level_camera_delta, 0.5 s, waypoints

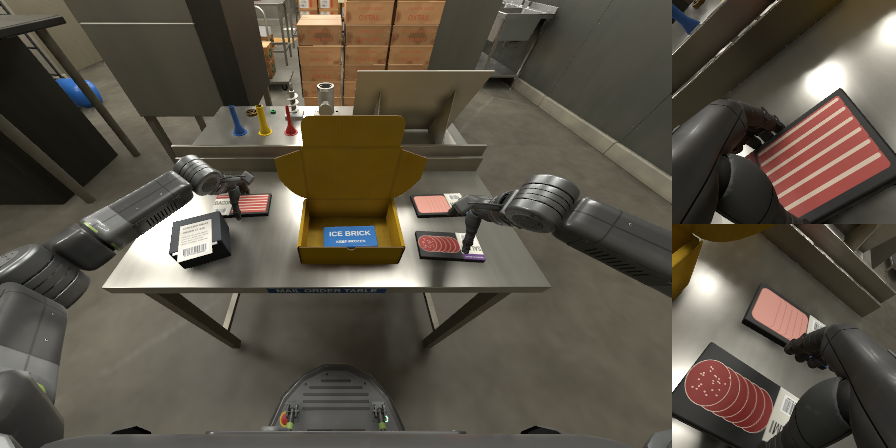R 312 444 356, 0 100 0, 6 0 100, 96, tips 15 -12 123, 21 106 124, 4 106 125, -13 107 122, -28 104 102. L -304 512 518, 0 100 1, 4 1 -100, 94, tips 16 9 123, 21 -101 125, 4 -99 125, -13 -100 122, -27 -98 106. Base. Head 0 47. Camera 526, 0 76 64, 100 0 0

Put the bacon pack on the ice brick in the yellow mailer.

R500500500t500500500r500500500 L499486500499500500482t500480503i500510502m500506501r501504501l500502501 B500500500 E500499
